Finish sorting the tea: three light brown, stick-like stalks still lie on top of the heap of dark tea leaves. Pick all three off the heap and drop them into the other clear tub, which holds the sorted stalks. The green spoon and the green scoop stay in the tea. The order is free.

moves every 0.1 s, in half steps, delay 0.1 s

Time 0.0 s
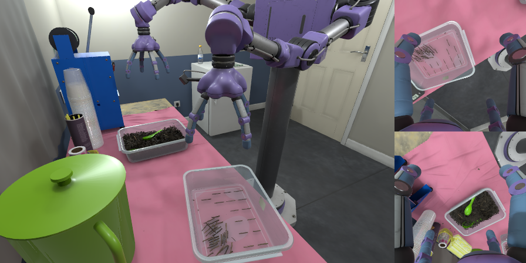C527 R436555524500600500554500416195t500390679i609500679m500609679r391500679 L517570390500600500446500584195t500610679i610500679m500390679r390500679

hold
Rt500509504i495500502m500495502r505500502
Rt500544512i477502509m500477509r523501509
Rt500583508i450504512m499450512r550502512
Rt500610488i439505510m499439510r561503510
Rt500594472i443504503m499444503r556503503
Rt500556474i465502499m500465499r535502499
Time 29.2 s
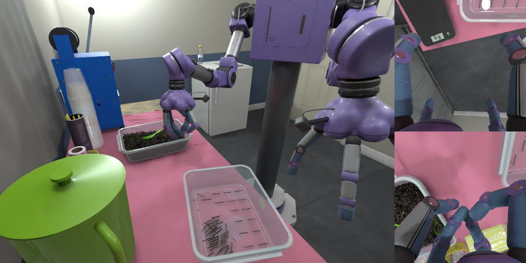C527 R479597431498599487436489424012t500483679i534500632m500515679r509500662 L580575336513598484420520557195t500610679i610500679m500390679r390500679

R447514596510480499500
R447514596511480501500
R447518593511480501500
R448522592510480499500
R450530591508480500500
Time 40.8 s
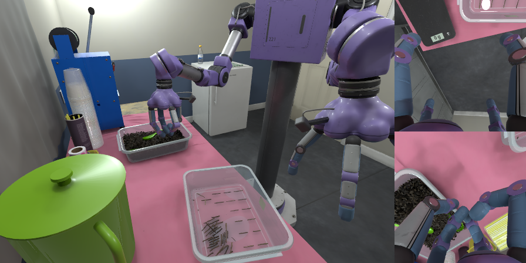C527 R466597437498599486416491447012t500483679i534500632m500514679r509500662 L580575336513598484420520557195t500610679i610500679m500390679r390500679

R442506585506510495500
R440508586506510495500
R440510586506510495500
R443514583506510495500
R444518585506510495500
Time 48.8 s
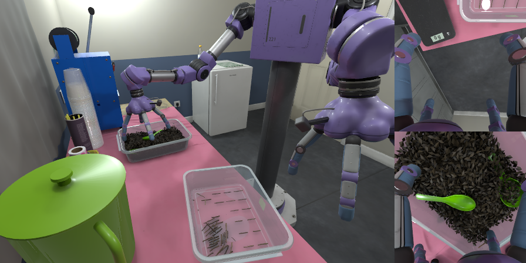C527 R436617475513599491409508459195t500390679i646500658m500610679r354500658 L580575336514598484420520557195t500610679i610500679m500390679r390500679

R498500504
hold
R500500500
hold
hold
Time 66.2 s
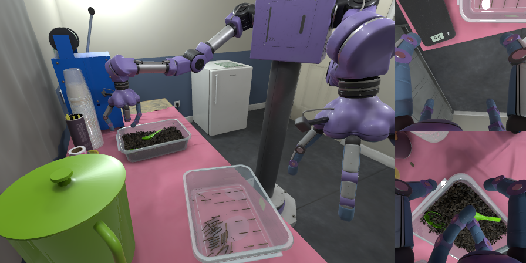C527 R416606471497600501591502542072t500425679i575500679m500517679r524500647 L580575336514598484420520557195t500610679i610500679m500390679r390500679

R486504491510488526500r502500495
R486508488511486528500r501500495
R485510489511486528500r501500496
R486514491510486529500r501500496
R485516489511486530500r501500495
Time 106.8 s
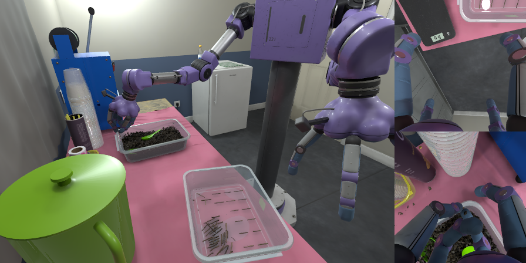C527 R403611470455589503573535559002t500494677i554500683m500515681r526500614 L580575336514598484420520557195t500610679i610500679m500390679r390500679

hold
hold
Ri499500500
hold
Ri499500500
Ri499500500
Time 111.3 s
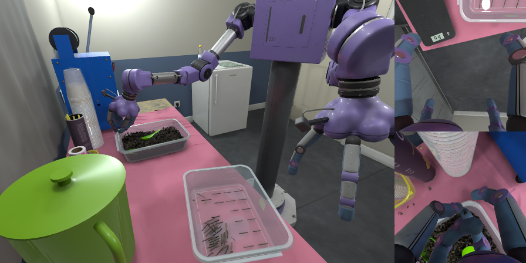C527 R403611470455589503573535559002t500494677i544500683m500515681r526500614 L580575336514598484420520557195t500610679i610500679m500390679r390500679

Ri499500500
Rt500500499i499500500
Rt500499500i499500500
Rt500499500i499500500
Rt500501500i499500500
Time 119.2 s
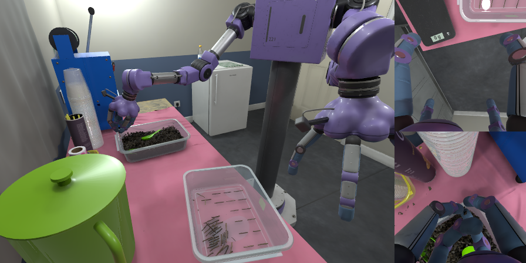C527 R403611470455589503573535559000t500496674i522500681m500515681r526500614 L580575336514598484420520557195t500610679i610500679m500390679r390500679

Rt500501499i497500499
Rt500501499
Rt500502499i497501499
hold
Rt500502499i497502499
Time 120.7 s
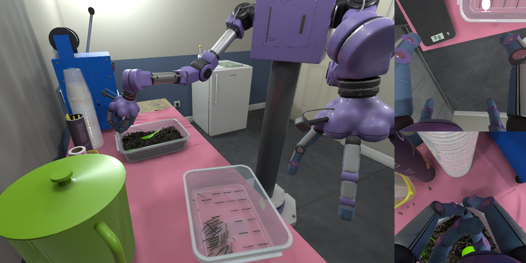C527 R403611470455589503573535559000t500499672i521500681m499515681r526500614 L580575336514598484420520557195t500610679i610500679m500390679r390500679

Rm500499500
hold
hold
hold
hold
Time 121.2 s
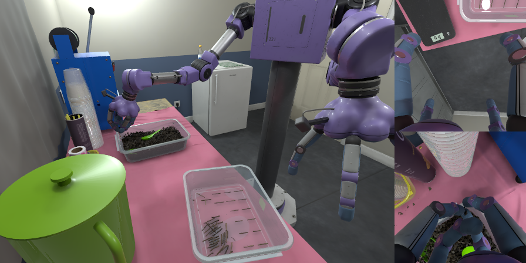C527 R403611470455589503573535559000t500499672i520499681m499516681r526500614 L580575336514598484420520557195t500610679i610500679m500390679r390500679

hold
hold
hold
hold
Ri499501499
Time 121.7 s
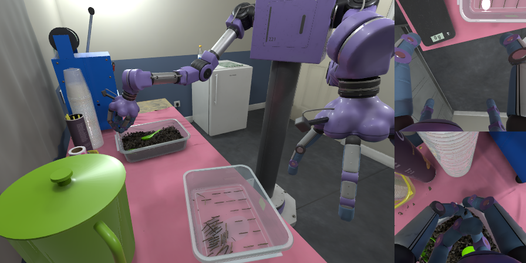C527 R403611470455589503573535559000t500499672i520499681m499515681r526500614 L580575336514598484420520557195t500610679i610500679m500390679r390500679

hold
hold
hold
Rm500498499
Rt500498501i502502500m501500500
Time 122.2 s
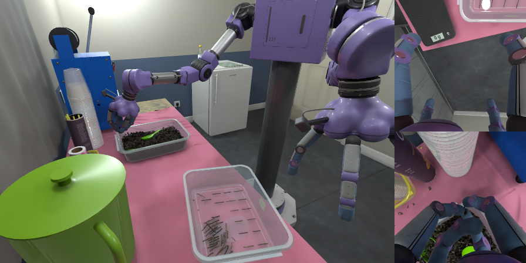C527 R403611470455589503573535559000t500499672i521499681m499515681r526500614 L580575336514598484420520557195t500610679i610500679m500390679r390500679

hold
Ri501502500
hold
Ri499501499
Rm501500499
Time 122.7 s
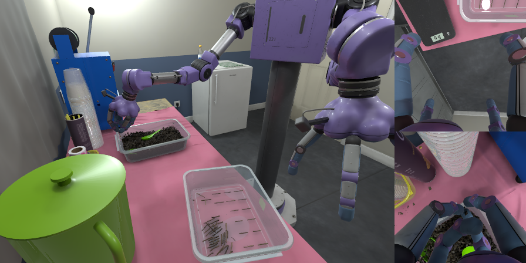C527 R403611470455589503573535559000t500497673i523500681m500516681r526500614 L580575336514598484420520557195t500610679i610500679m500390679r390500679

hold
hold
Rm501500500
Ri501501500m500501501
hold
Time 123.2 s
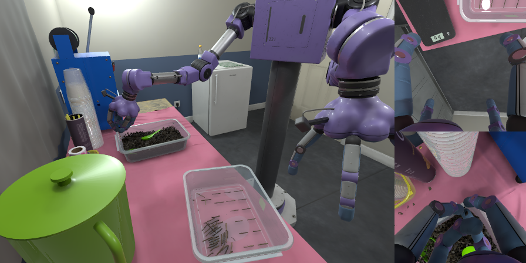C527 R403611470455589503573535559000t500497673i522501680m500516680r526500614 L580575336514598484420520557195t500610679i610500679m500390679r390500679

Rm500501500
Ri501501500
hold
Ri501501500
Ri501501500
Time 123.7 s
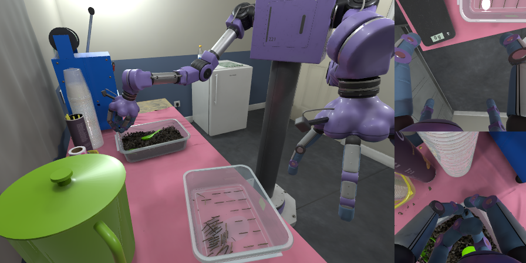C527 R403611470455589503573535559000t500497673i523502680m500517681r526500614 L580575336514598484420520557195t500610679i610500679m500390679r390500679

hold
Ri501501500
hold
Ri501501500
hold
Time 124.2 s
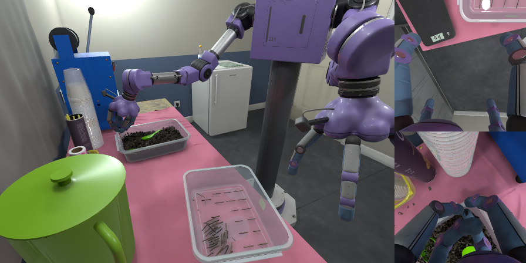C527 R403611470455589503573535559000t500497673i524502680m500517681r526500614 L580575336514598484420520557195t500610679i610500679m500390679r390500679

Ri501501500
hold
hold
hold
hold
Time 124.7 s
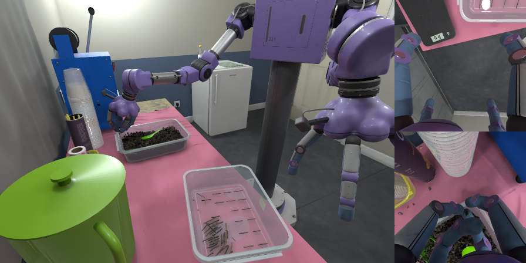C527 R403611470455589503573535559000t500497673i525503680m500517681r526500614 L580575336514598484420520557195t500610679i610500679m500390679r390500679

hold
hold
hold
hold
hold
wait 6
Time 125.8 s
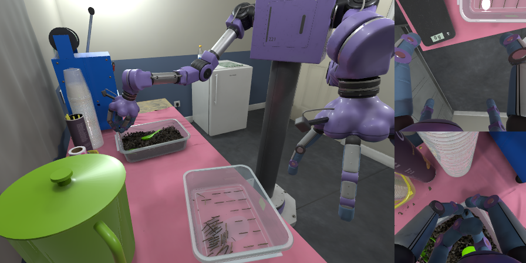C527 R403611470455589503573535559000t500497673i525503680m500517681r526500614 L580575336514598484420520557195t500610679i610500679m500390679r390500679

Rm499498500
hold
Rm500498499
Rm500497499
hold
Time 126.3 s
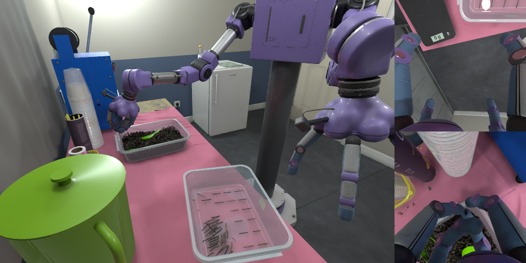C527 R403611470455589503573535559000t500497673i525503680m500516680r526500614 L580575336514598484420520557195t500610679i610500679m500390679r390500679

Rm500497499
hold
Rm501497499
hold
hold
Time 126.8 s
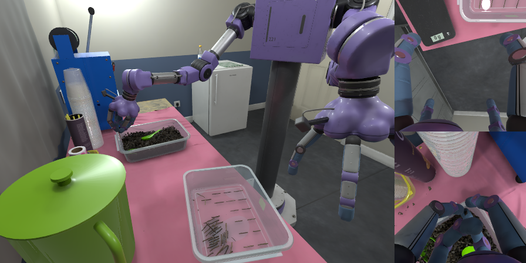C527 R403611470455589503573535559000t500497673i525503680m500514680r526500614 L580575336514598484420520557195t500610679i610500679m500390679r390500679

Rm500498499
R497500500t500498501i501498500
hold
hold
Rt500498500i501498500m500499499
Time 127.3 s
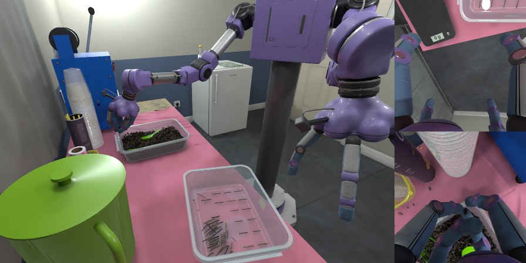C527 R403611470455589503573535559000t500495674i525502680m500514680r526500614 L580575336514598484420520557195t500610679i610500679m500390679r390500679

Rt500498501
Ri501499500
Rt500498501
Rt500498501i501500500
Ri501500500m500499500
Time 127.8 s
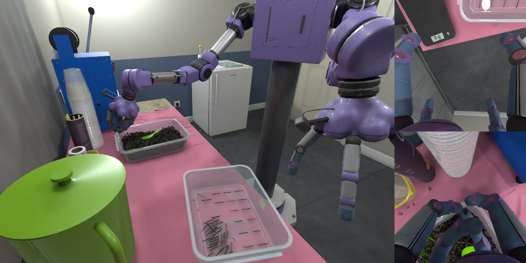C527 R403611470455589503573535559001t500493675i526500680m500514680r526500614 L580575336514598484420520557195t500610679i610500679m500390679r390500679

Rt500498501i501500500
Rt500498501i501500500
Ri501500500m500499499
Rt500498500i501500500
Rt500498500i501500500
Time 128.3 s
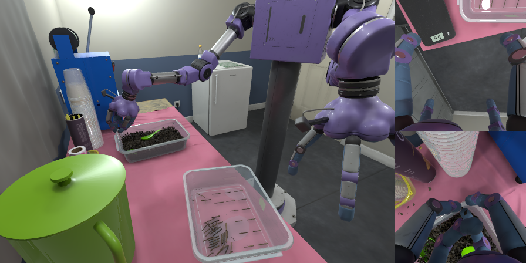C527 R403611470455589503573535559004t500490676i528500680m500513679r526500614 L580575336514598484420520557195t500610679i610500679m500390679r390500679

Ri501500500m500498499
Rt500498501i501500500
Ri501500500m500499500
Rt500498500i501500500m500499500
Rt500498500i501500500
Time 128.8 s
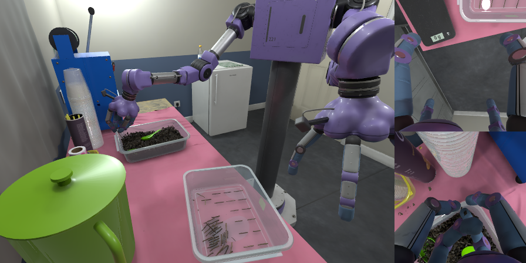C527 R403611470455589503573535559005t500487677i529500680m500512679r526500614 L580575336514598484420520557195t500610679i610500679m500390679r390500679

Rt500498500i501500500
Rt500498501i501500500m499499500
Ri501500500
Rt500498500i501500500
Rt500498500i501500500m500501500
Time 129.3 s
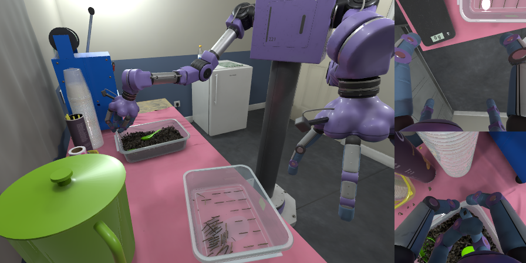C527 R403611470455589503573535559008t500485678i530500680m499512679r526500614 L580575336514598484420520557195t500610679i610500679m500390679r390500679

Rt500498500i501500500
Rt500498500i501500500m501501500
Rt500498500i501500500
Rt500498500i501500500m502499499
Rt500498500i501500500
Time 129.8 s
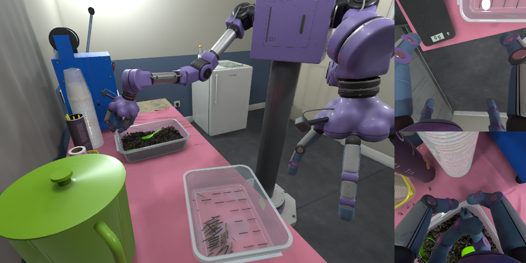C527 R403611470455589503573535559012t500482677i531500680m500513679r526500614 L580575336514598484420520557195t500610679i610500679m500390679r390500679

Rt500498500i501500500m501498499
Rt500498500i501500500m499498499
Rt500498500i501500500m498499500
Rt500498500i501500500m498499500
Rt500498500i501500500
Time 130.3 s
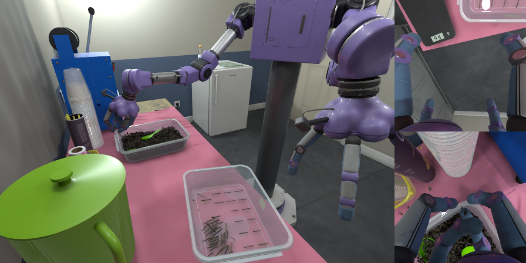C527 R403611470455589503573535559014t500479677i533500680m500512679r526500614 L580575336514598484420520557195t500610679i610500679m500390679r390500679

Rt500498500i501500500
Rt500498500i501500500
Rt500498500i501500500
Rt500498500i501500500m501500500
Rt500498500i501500500
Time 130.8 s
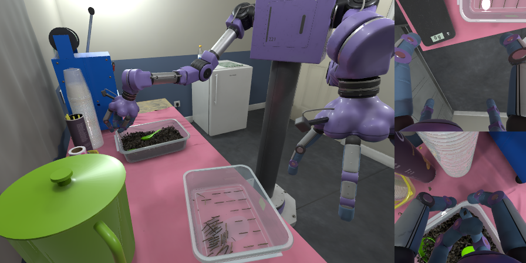C527 R403611470455589503573535559017t500476677i534500680m500512679r526500614 L580575336514598484420520557195t500610679i610500679m500390679r390500679

Rt500498500i501500500
Rt500498500i501500500
Rt500498500i501500500
Rt500498500i501500500m500501500
Rt500498500i501500500m499501500
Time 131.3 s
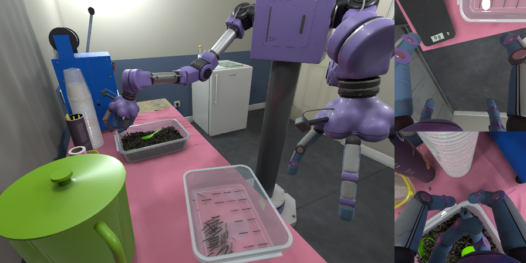C527 R403611470455589503573535559020t500473677i535500680m500512679r526500614 L580575336514598484420520557195t500610679i610500679m500390679r390500679

Rt500498500i501500500
Rt500498500i501500500m499500500
Rt500498500i501500500m499499500
Rt500498500i501500500m500499500
Rt500498500i501500500
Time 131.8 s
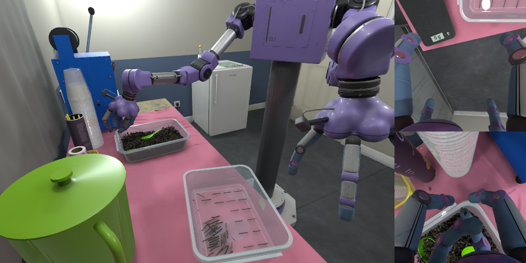C527 R403611470455589503573535559024t500470677i536500680m499513679r526500614 L580575336514598484420520557195t500610679i610500679m500390679r390500679

Rt500498500i501500500m501499499
Rt500498500i501500500m502498499
Rt500497500i501500500
Ri501500500m501499500
R500498497t500497501i501500500
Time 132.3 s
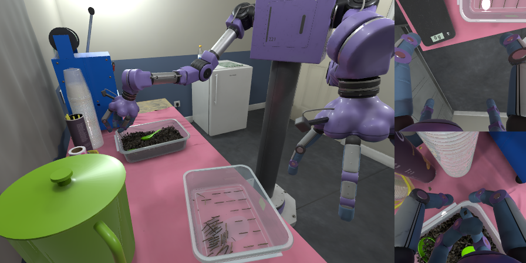C527 R403611470455589503573535559026t500466677i538500680m501512679r526500614 L580575336514598484420520557195t500610679i610500679m500390679r390500679

R500496497t500496501i501500500m499500500
R499496496i501500500m498500500
R499496499t500497501i501500500
R499496499t500497501i501500500
R499496499t500497501i501500500
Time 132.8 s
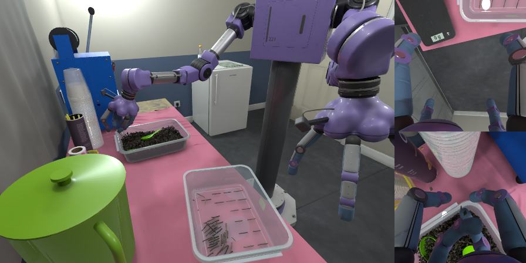C527 R403610469455589503573535559031t500462678i539500680m499512679r526500614 L580575336514598484420520557195t500610679i610500679m500390679r390500679

Ri501500500m501500500
Rt500498500i501500500
Rt500498500i501500500
Rt500498500i501500500
Rt500497500i501500500
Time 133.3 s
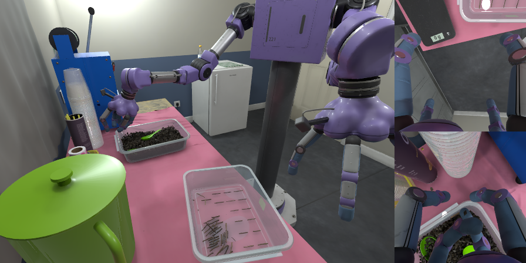C527 R402609469455589503573535559034t500458679i540500680m500512679r526500614 L580575336514598484420520557195t500610679i610500679m500390679r390500679

R507498502t500483501i507500500
R520492504
R532488506t500483501i508500500
R539490508t500483499i508500500
R539492508t500484499i509500500
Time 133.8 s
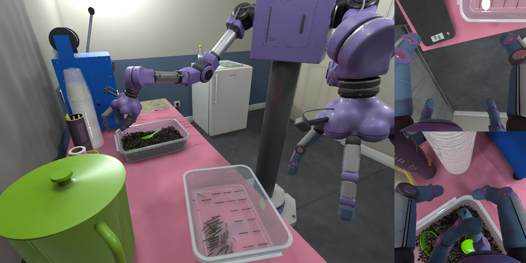C527 R407608470455589503573535559053t500439680i548500680m500512679r526500614 L580575336514598485420520557195t500610679i610500679m500390679r390500679

R532494506i509500500
R521496503i509500500
R510500502i510500500
Ri510500499
Ri509500499
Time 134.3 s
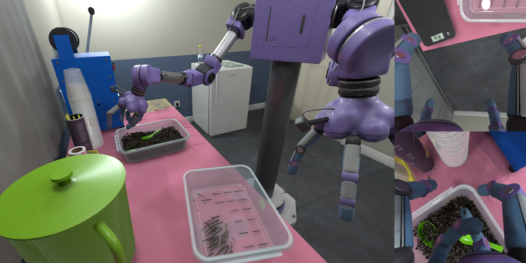C527 R413606471455589503573535559067t500425679i561500680m500512679r526500614 L580575336514598484420520557195t500610679i610500679m500390679r390500679

Ri510500499
Ri509500499
hold
hold
Ri502500500
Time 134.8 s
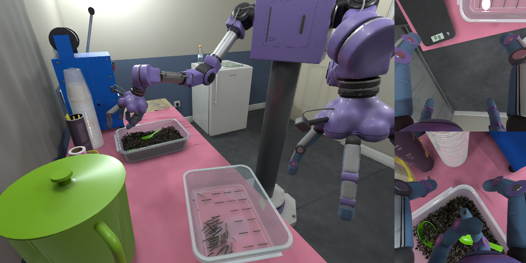C527 R413607471455589503573535559067t500425679i573500679m500512679r526500614 L580575336514598484420520557195t500610679i610500679m500390679r390500679

hold
hold
hold
R504504480
R508508464
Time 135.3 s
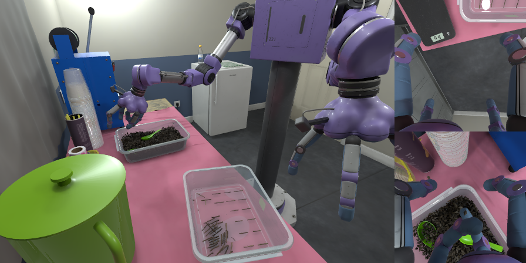C527 R413607471455589503573535559067t500425679i575500679m500512679r526500614 L580575336514598484420520557195t500610679i610500679m500390679r390500679

R509510457
R508510464
R506508471
R504506480
R502502490
